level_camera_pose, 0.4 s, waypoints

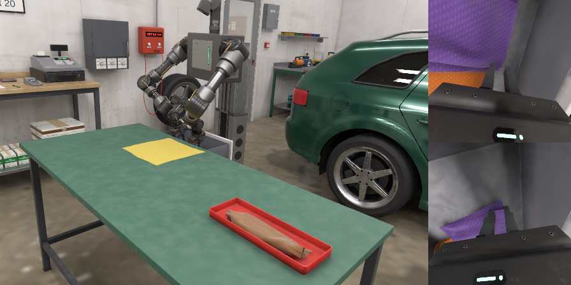R -167 714 2143, 33 93 12, 68 -33 65, 20. L -71 715 2042, 6 91 41, 68 -33 65, 20. Base. Camera 1389, 2 31 95, 100 -5 0
R458679786533593512568467565020 L482679760506591541568467565020 B500500500

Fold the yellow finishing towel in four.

R461677788537592516567462564020 L485677763509589544567462564020
